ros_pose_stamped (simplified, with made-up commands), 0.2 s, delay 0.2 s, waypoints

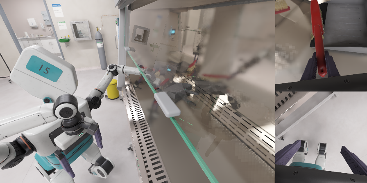R 395 -79 148, 0 0 -100, 0 -100 0, 128. L 331 743 55, 4 58 -81, 100 -7 -1, 23. Camera 756 -226 629, -48 72 -49, 84 53 -5
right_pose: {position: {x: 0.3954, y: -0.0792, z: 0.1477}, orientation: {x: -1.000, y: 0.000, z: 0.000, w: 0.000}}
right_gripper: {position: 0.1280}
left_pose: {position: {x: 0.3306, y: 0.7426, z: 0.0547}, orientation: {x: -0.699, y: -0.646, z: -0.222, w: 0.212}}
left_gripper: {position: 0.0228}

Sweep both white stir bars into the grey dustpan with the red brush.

right_pose: {position: {x: 0.3954, y: -0.0796, z: 0.1476}, orientation: {x: -1.000, y: 0.000, z: 0.000, w: 0.000}}
left_pose: {position: {x: 0.3654, y: 0.7298, z: 0.0540}, orientation: {x: -0.733, y: -0.606, z: -0.238, w: 0.198}}
left_gripper: {position: 0.0000}
